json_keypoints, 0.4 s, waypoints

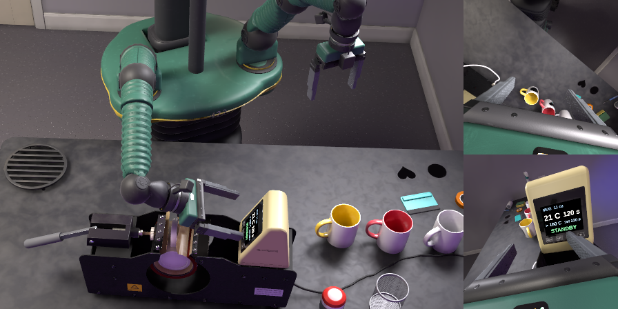R 678 -171 229, 29 86 -43, 94 -35 -6, 110. L 509 169 391, 0 0 -100, 0 100 0, 110. Base. Camera 1661 -726 1636, -60 33 -73, 42 91 6
{"right": {"points": [643.1, -273.6, 280.1, 616.8, -148.6, 232.3, 738.5, -193.4, 224.7]}, "left": {"points": [509.2, 169.3, 510.9, 509.0, 234.4, 390.9, 509.0, 104.4, 390.8]}, "base": [0.0, 0.0, 0.000]}

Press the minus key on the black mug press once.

{"right": {"points": [647.3, -265.2, 275.9, 621.1, -140.1, 228.1, 742.9, -185.1, 220.5]}, "left": {"points": [509.1, 169.3, 510.8, 509.0, 234.3, 390.8, 509.0, 104.3, 390.8]}, "base": [0.1, 0.0, 0.000]}
